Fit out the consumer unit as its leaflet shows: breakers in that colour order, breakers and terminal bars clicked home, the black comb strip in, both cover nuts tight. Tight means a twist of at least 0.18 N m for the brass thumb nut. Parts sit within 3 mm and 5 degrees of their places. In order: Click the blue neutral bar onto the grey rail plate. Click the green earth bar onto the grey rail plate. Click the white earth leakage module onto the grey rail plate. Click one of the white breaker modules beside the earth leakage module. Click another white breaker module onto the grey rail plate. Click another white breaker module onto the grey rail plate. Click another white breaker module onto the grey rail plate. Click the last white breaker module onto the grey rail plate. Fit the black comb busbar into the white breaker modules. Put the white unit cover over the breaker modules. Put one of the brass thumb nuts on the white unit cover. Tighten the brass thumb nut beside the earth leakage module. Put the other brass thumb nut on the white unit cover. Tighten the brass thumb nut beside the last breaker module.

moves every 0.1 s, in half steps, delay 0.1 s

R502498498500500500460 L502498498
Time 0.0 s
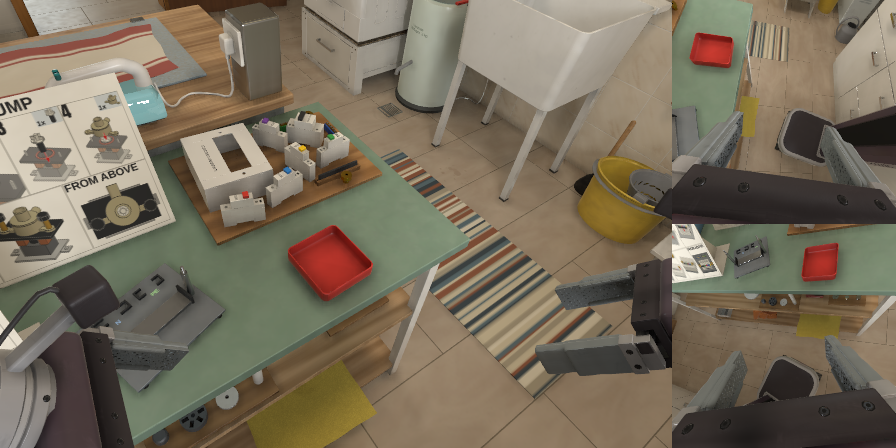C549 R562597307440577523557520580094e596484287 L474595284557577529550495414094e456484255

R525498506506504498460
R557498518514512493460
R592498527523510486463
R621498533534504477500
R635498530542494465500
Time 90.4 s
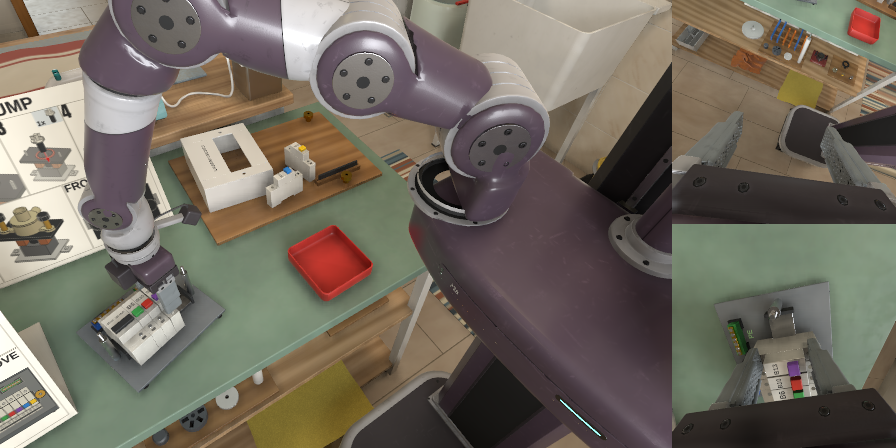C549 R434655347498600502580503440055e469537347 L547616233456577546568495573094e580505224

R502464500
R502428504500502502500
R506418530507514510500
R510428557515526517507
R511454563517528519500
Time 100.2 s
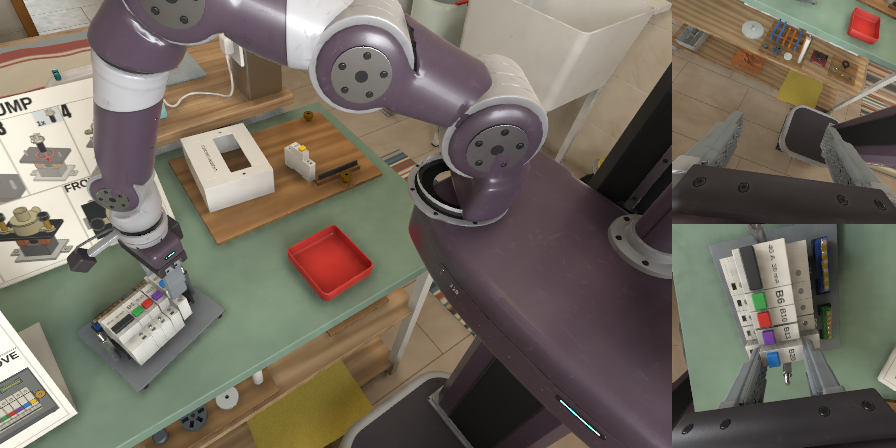C549 R437652351499600500420499560044e470533350 L547616233456577546568495573094e580505225

R502506500500500502500
R502508500
R502508500
R502510500
R502514500
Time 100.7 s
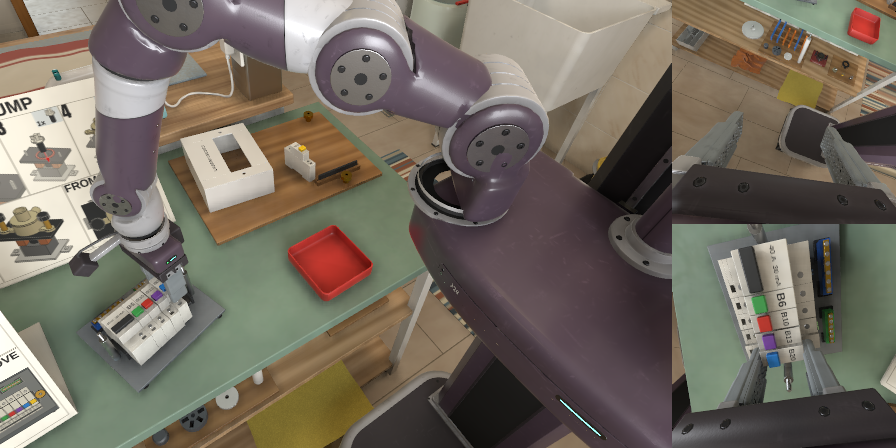C549 R437654350498600500420499560044e470535350 L547616233456577546568495573094e580505225

R500518500
R500516500
hold
hold
R502502502
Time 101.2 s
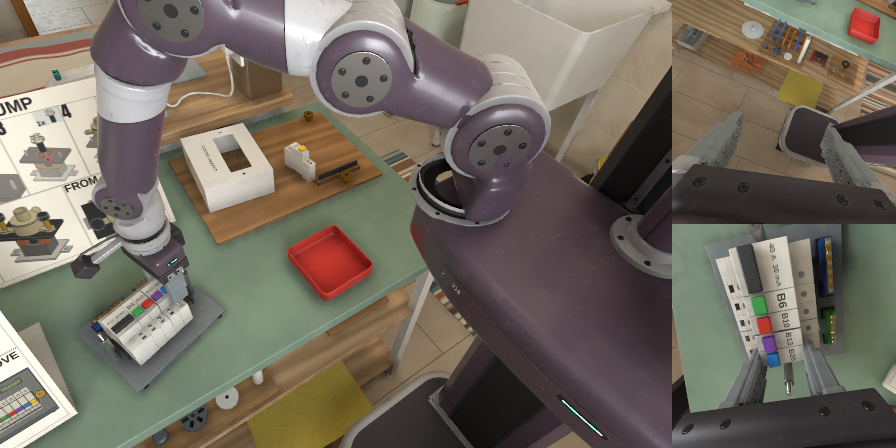C549 R437655350498600500420499560044e469536350 L547616233456577546568495573094e580505224

R502494502
hold
hold
hold
R502496502500500500514
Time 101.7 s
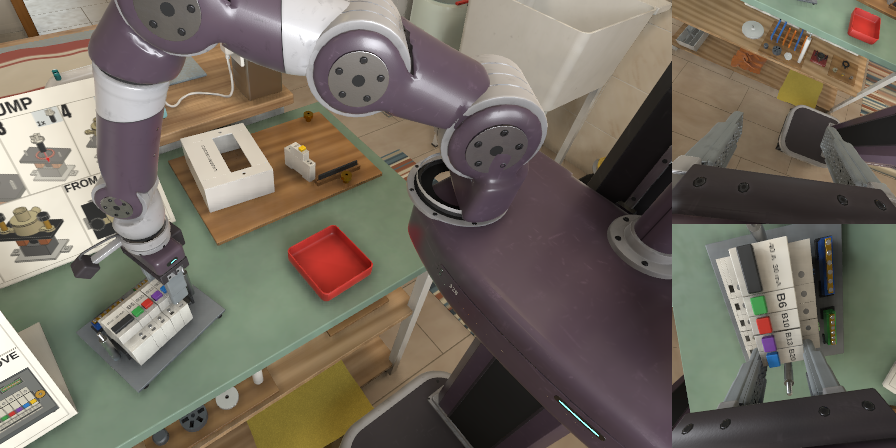C549 R437655350498600500420499560044e469536350 L547616233456577546568495573094e580505225

R502498502500500500511
hold
hold
hold
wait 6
R502466500
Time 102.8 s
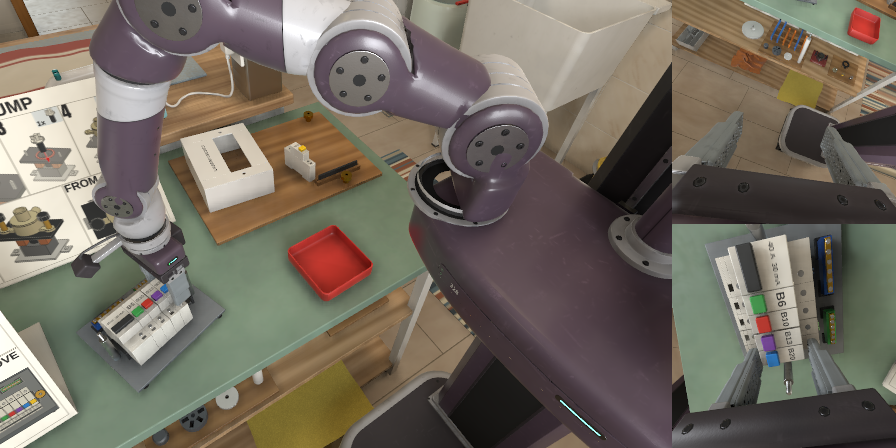C549 R437655351498600500420499560055e469536350 L547616233456577546568495573094e580505225

R504430504
R514410521495500508500
R525412540489502515507
R527436546487504517500
R523462542487504517500
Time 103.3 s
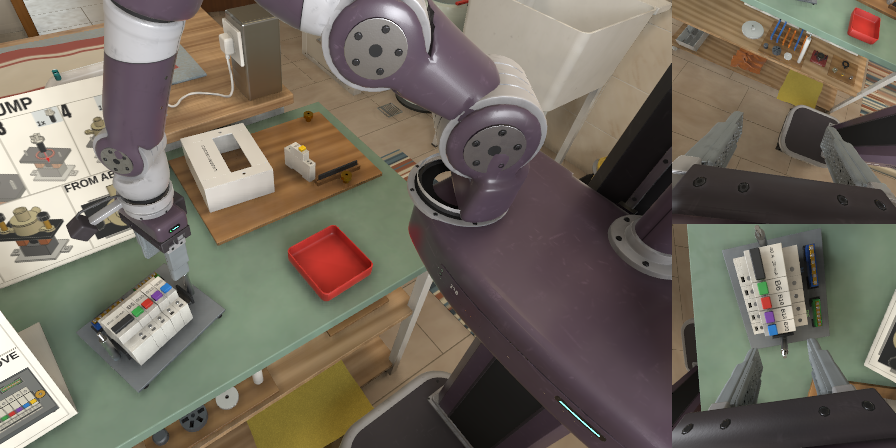C549 R439639355492600496420496560060e477520355 L547616233456577546568495573094e580505225

R517478535489502515500
R514484529491502515500
R514488525493502515500
R514488523493502515500e518490527
R514486525493502515500e516490529
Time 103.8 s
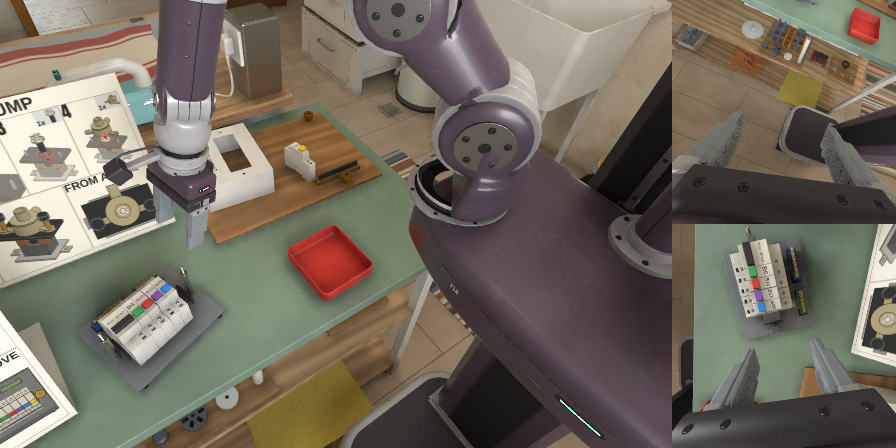C549 R443632364477596487423491563062e485514365 L547616233456577546568495573094e580505224

R514486529493502517500
R517484535492502523500
R523480546492502529500
R533472570497504536500
R543470593501508540500
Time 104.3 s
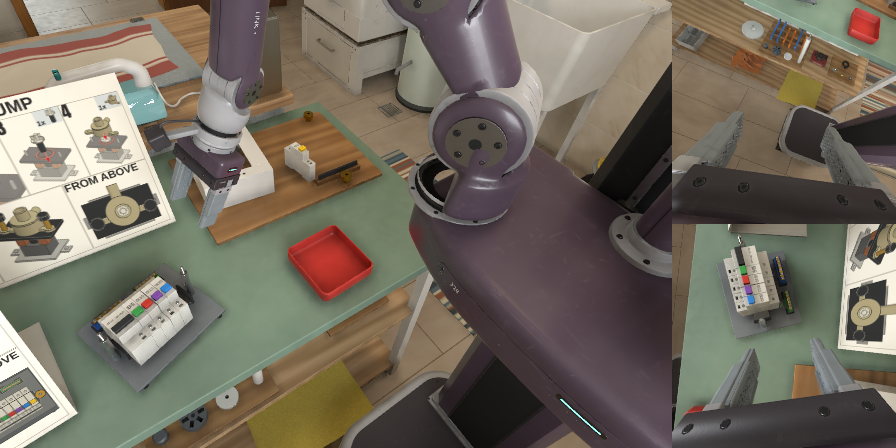C549 R448628373459589480427481566062e493512374 L547616233456577546568495573094e580505224

R554476606508510531500
R558484612517510515500
R562498614520508499500
R564508614521508484500
R564518606518508469500
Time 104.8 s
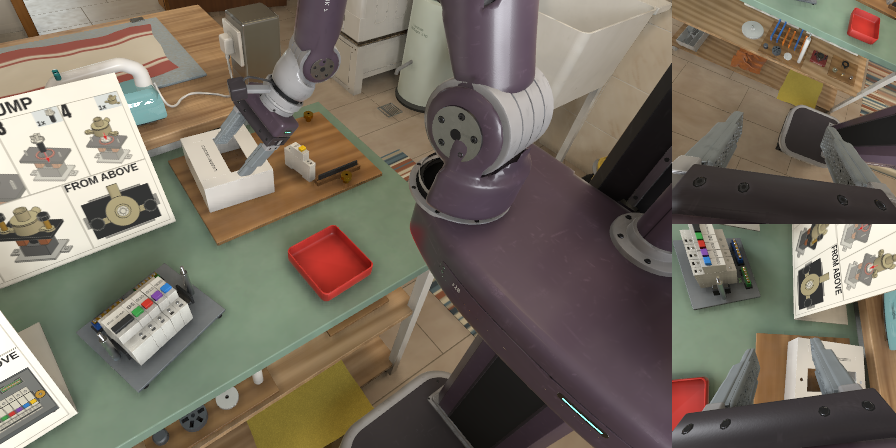C549 R462623402440579492438460568062e511512390 L547616233456577546568495573094e580505224

R561522592513506457500
R547518571509506459500
R532514552506504468500
R525512538504502476500
R523510534502502478500
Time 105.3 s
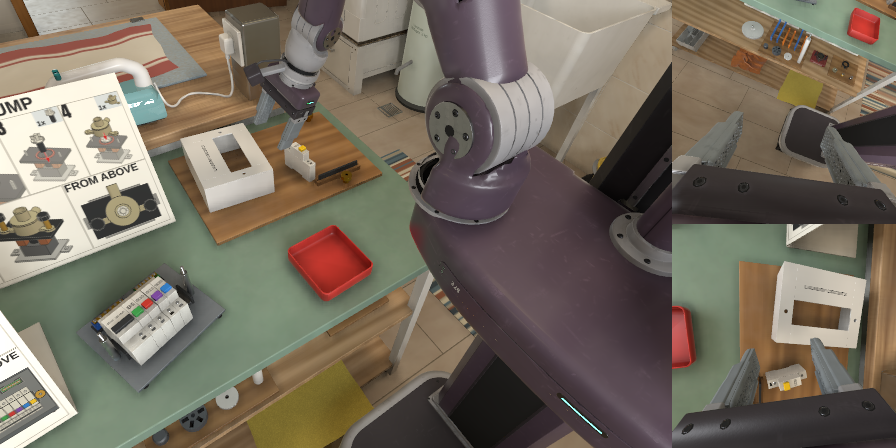C549 R476628424466594503432473568062e512511398 L547616233456577546568495573094e580505224

R523510534500502478500
R527514538498502478500
R536522550496504472500
R543534561496506468500
R538546553498504474500
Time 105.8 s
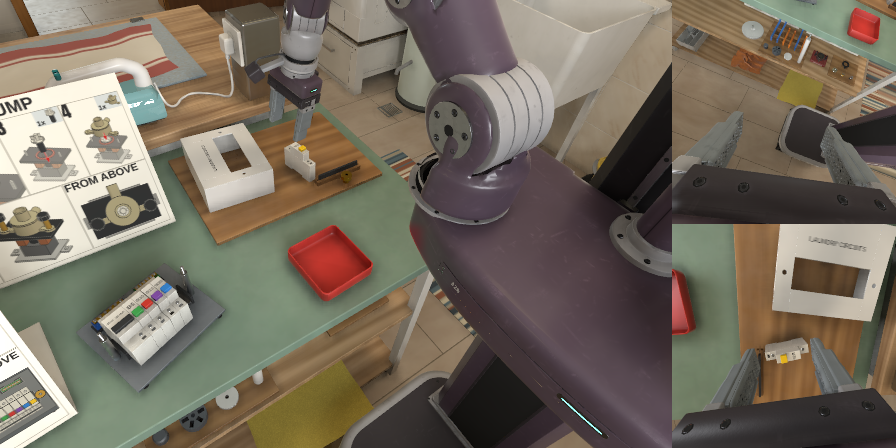C549 R483632435487599501429490570062e510516404 L547616233456577546568495573094e580505224

R527550538499500484500
R513532519
R502508504502500498500
R500498498
hold
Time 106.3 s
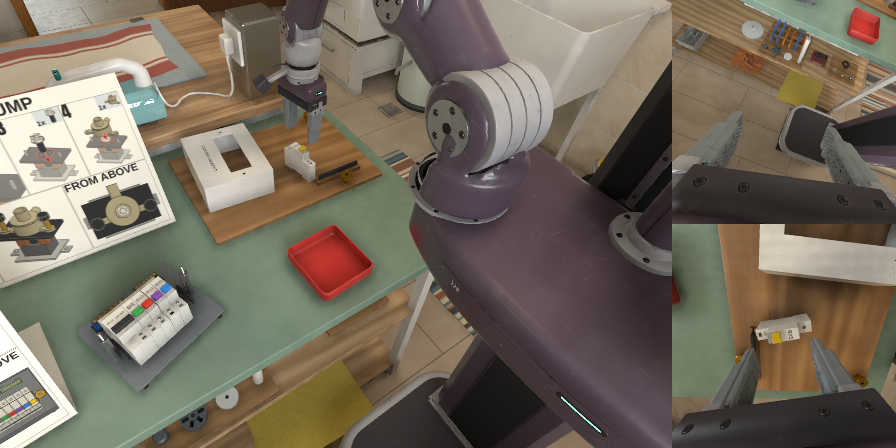C549 R489642444500600499430501571062e508526411 L547616233456577546568495573094e580505224

hold
hold
R498498500
R498498498
hold
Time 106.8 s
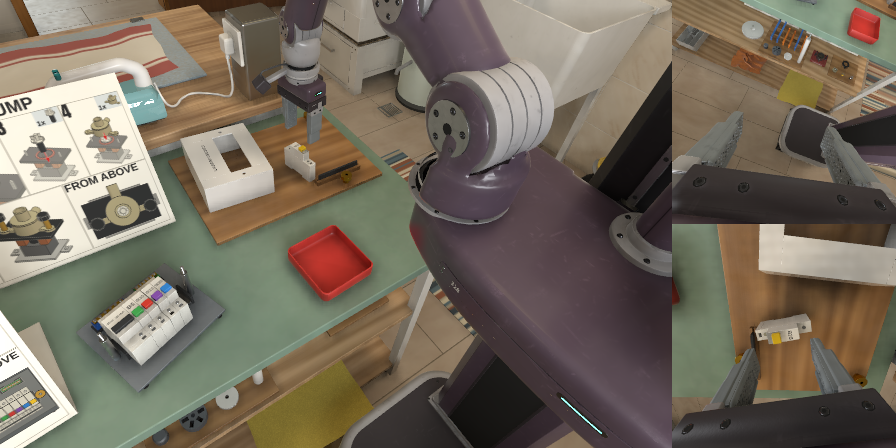C549 R489642444500600500430500571062e508526411 L547616233456577546568495573094e580505224

hold
hold
R500514500
R500534500
R502546498
R502546498
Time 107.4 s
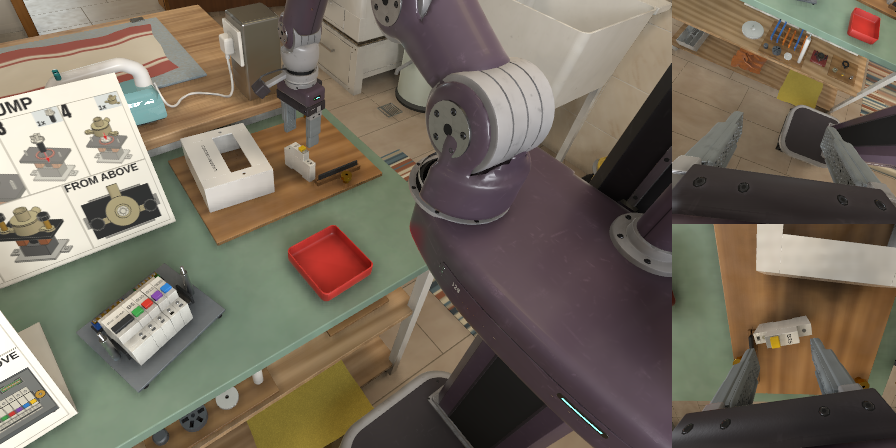C549 R489646444500600500430500571062e507529412 L547616233456577546568495573094e580505224

R502540498
R502528498
R502514500
hold
hold
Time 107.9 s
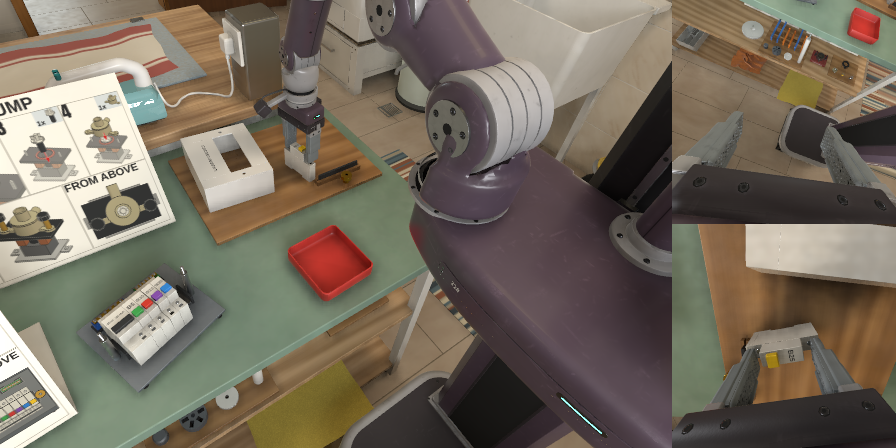C549 R489655444500600499430500571062e505537415 L547616233456577546568495573094e580505224

R500496498502500500460
R500496498502500500460
R502498498500500500460
R502498498500500500490
R502498500500500500490
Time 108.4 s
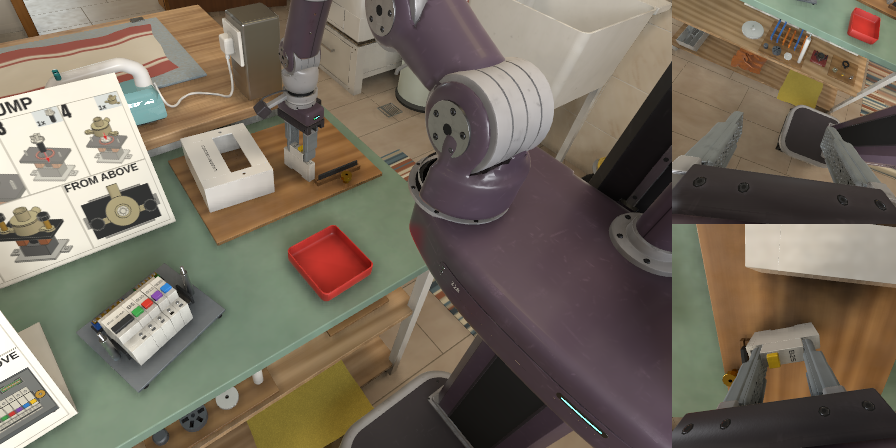C549 R489655444500600500430500571044e505537415 L547616233456577546568495573094e580505224

R502498500500500500490
hold
hold
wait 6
R500462494500502504500
R493426488503504510500
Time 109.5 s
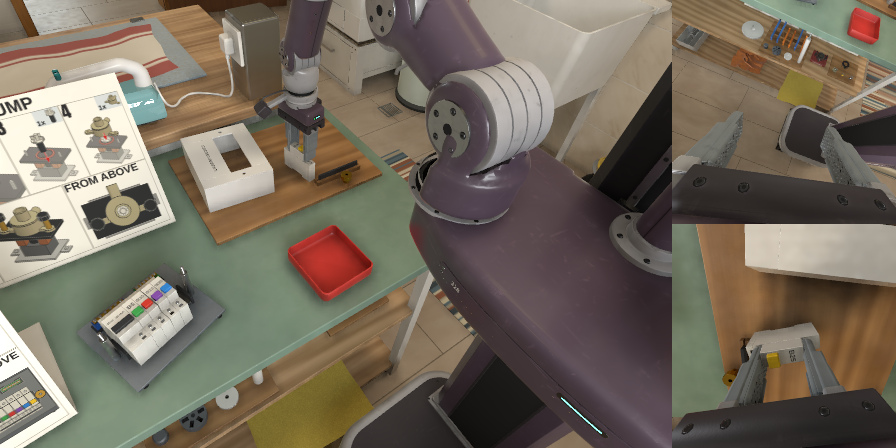C549 R489655444500600500430500571044e505537415 L547616233456577546568495573094e580505224

R482412475506504522500
R475420464506502530500
R475438466504502530500
R478458470504500526500
R478470472504500522500
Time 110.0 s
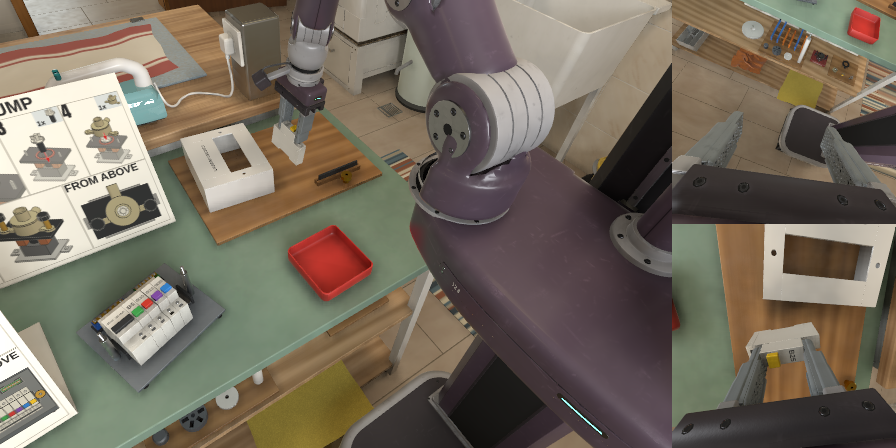C549 R484636437481598505433483573044e511518406 L547616233456577546568495573094e580505224

R478476470502500522500
R475476464500498526500e513484485
R470474452498496530500e509486485
R455472427495496538500e501490482
R439470404491494543500e494498474 Le502500500
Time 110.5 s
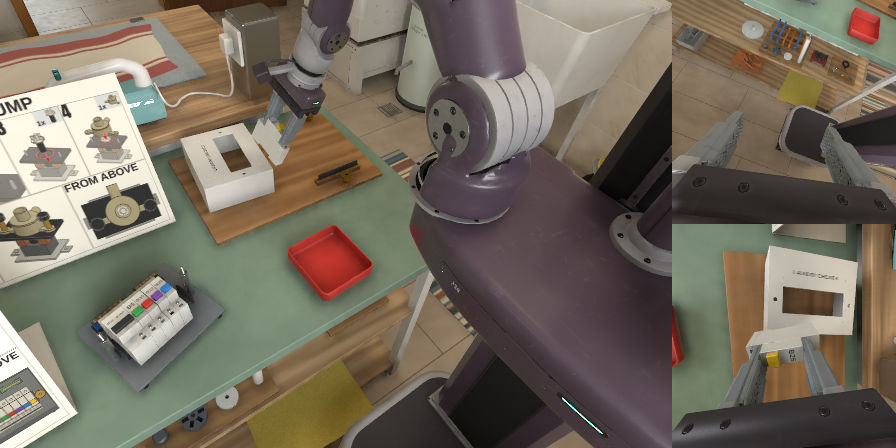C549 R477629427459591506438468571044e514513401 L547616233456577546568495573094e580505224

R434476390486492531500e474500470
R435484378481488515500e455498463
R437490374480486499500e446492448
R441494378481486485500
R454494393488488473500
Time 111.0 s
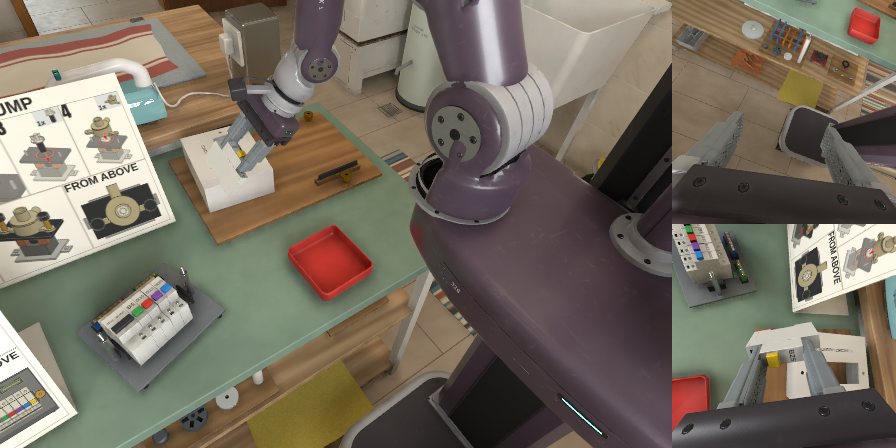C549 R460625398442581491440465572044e505511391 L547616233456577546568495573094e580505224

R466496412496490466500
R475496436500492468500
R483498455504494474500
R488496467505496482500
R488496471505498484500
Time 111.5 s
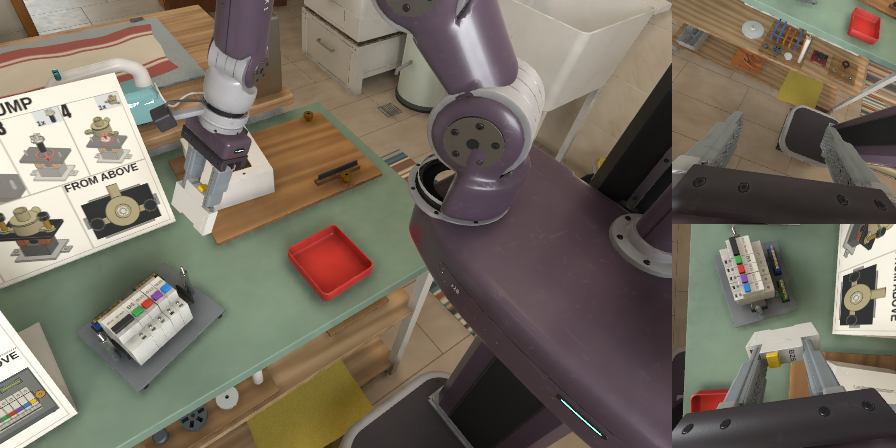C549 R450624376467593484427486567044e494507374 L547616233456577546568495573094e580505224

R490496473505498484500
R490496473507496485500
R488496469507496483500
R483500461509496479500
R474510444514492475500
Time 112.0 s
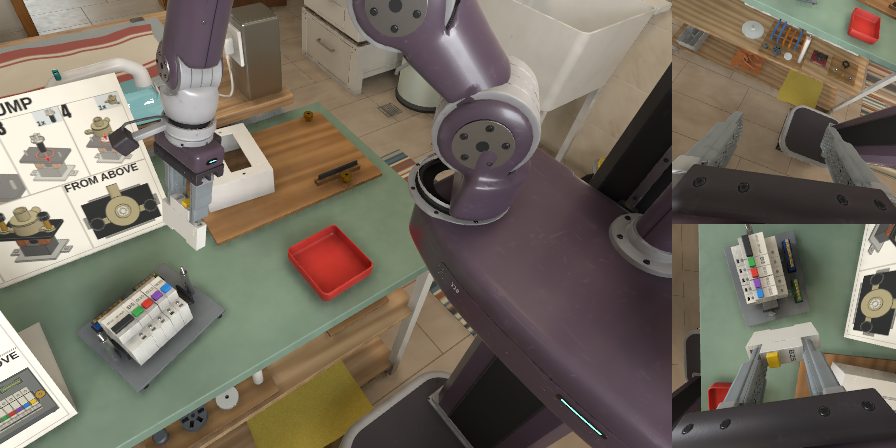C549 R446624368482598489423494564044e490507365 L547616233456577546568495573094e580505224

R467526432518490475500
R474564450513494485500
R488598475506498496500
R499598492500500500500
R504574502
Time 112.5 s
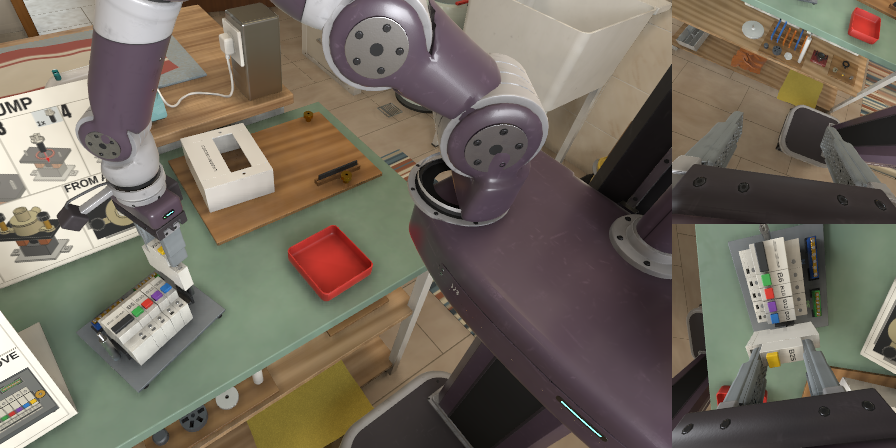C549 R440638354500600500419500559044e476521353 L547616232456577546568495573094e580505224

R504538504
R504510502
hold
hold
hold
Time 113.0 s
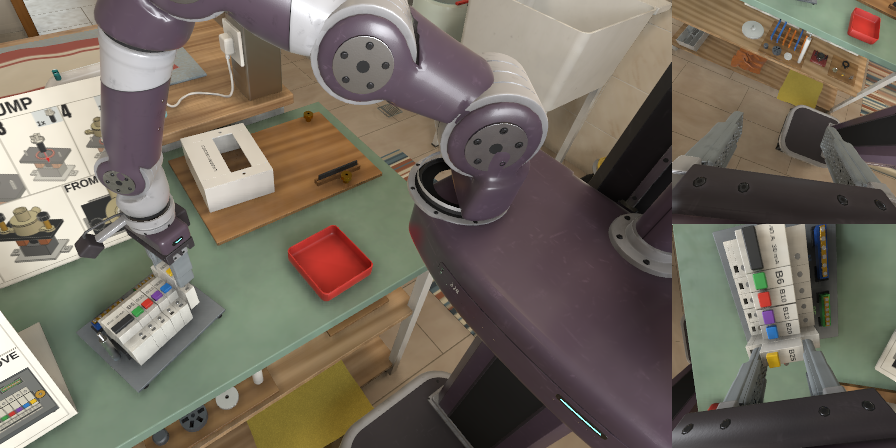C549 R440649354500600500419500559044e472529353 L547616233456577546568495573094e580505224

hold
R502498502
R502498504
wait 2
R502496500
hold
R502496498
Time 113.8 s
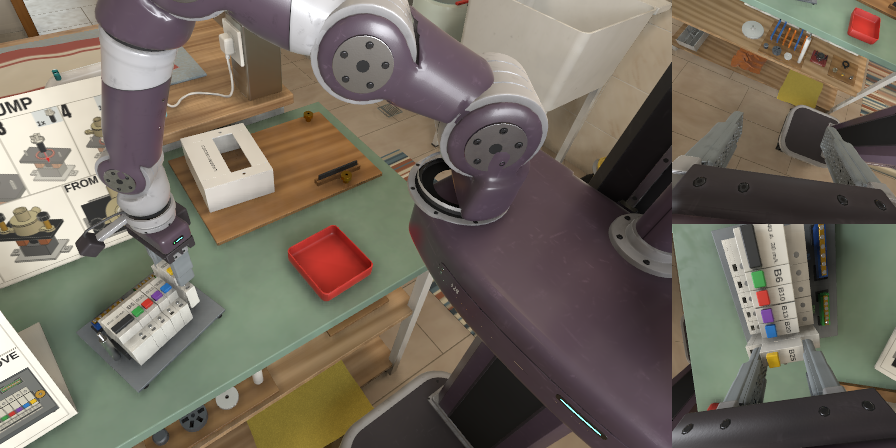C549 R440648355500600499419500559044e472529353 L547616233456577546568495573094e580505224

R500498494500502500500
R498500494
R500504498
R500510498500500502500
R500516498
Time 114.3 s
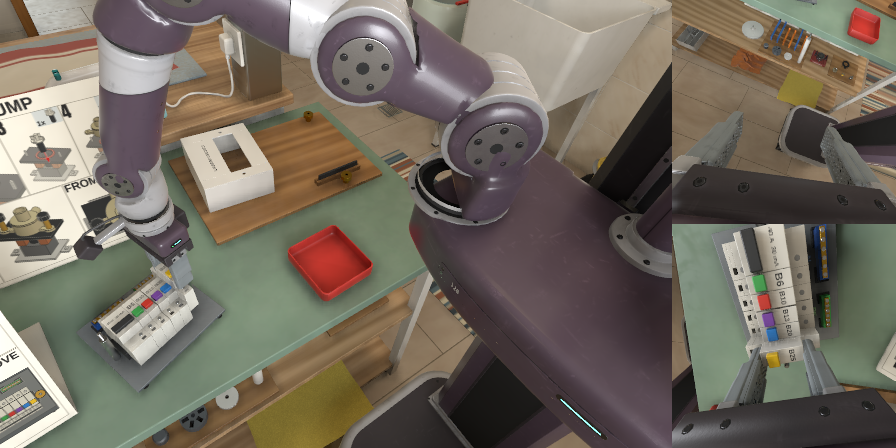C549 R439649354500600500420500560044e472530352 L547616233456577546568495573094e580505224

R500514500
hold
hold
hold
R502504500
R502512500
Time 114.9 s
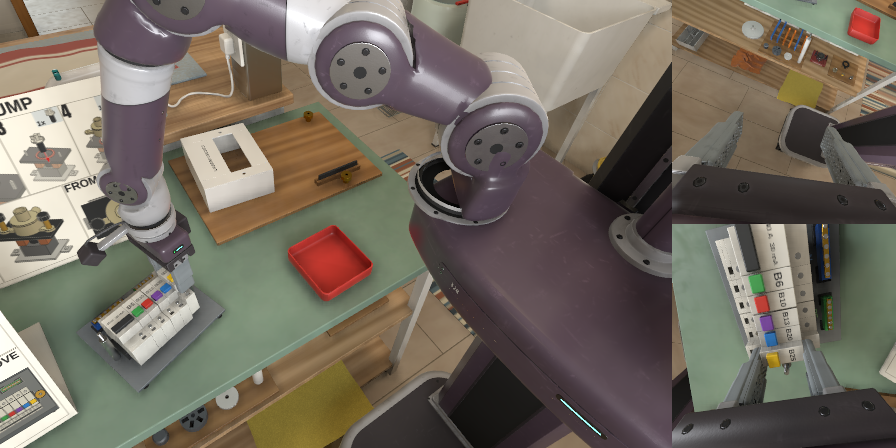C549 R439652354500600500420500560044e471532352 L547616233456577546568495573094e580505224

R500514500
R500512500
R500514500
R500516500
R500516500
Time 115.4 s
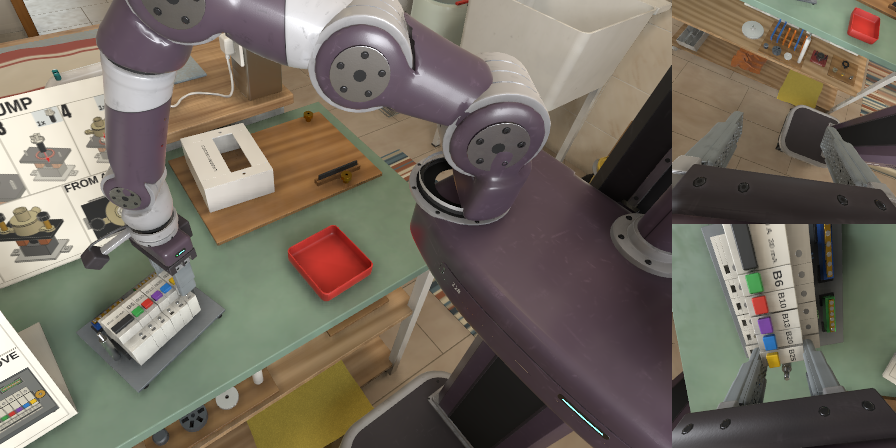C549 R439655354500600500420500560044e470535352 L547616233456577546568495573094e580505224

hold
hold
R502502500
R502494500
hold
R502492500
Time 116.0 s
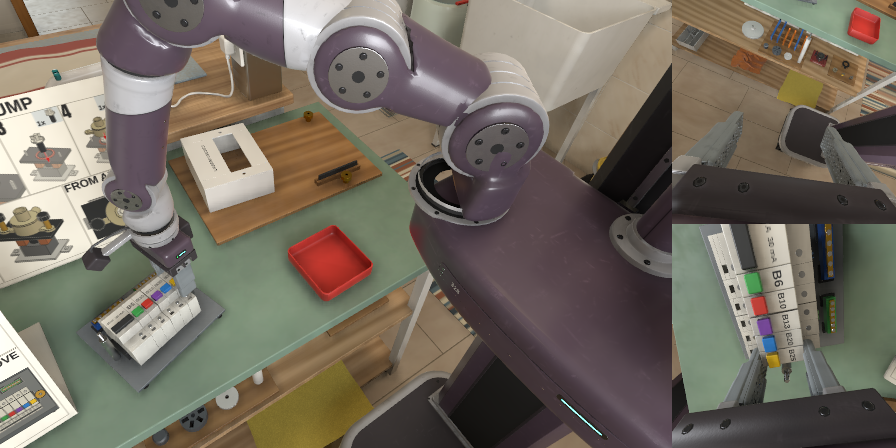C549 R439655354499600500420499560044e470535352 L547616233456577546568495573094e580505224

hold
hold
R502496500500500500514
R502496500500500500511
R504498500
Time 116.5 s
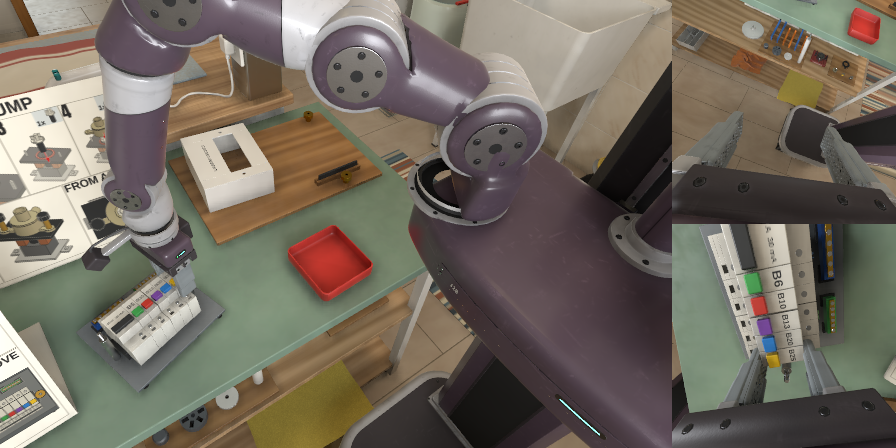C549 R439655354499600500420500560056e470535352 L547616233456577546568495573094e580505224

hold
hold
hold
hold
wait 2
R502466500
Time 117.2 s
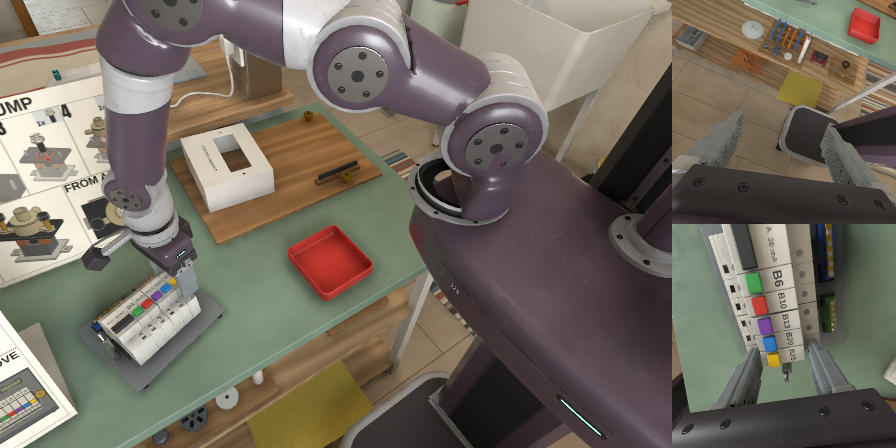C549 R440655354500600500420500560055e470535352 L547616233456577546568495573094e580505224

R502432506
R504416532494506506500
R506420560489510513465
R505446572487510519500
R505472570487510521500
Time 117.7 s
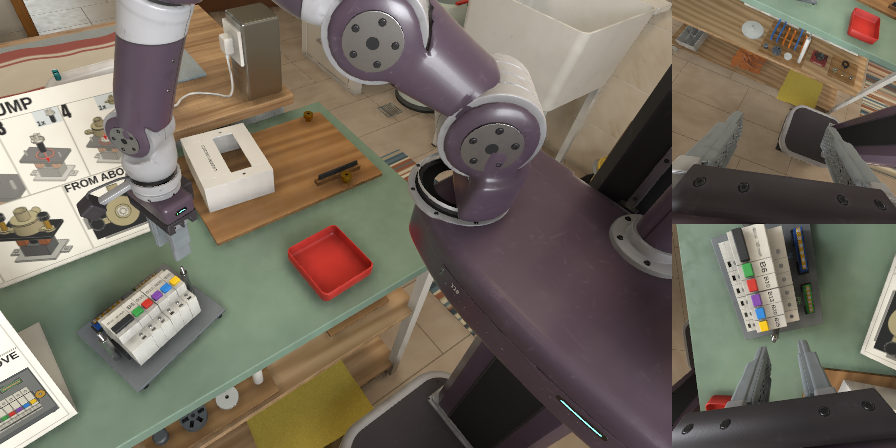C549 R440638362493600495423497563021e477521358 L547616233456577546568495573094e580505224

R504488558489510521500
R503492546491508519500
R503494540493506519500
R503494538493504519500
R503492542493504521500e517502541
